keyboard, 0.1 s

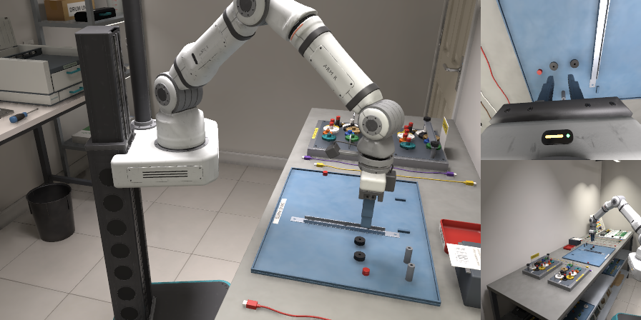R 272 509 803, -1 100 1, 28 -1 96, 28. Base. Camera 615, 0 42 91, 100 0 0

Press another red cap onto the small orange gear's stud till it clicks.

> a2 f9 s19
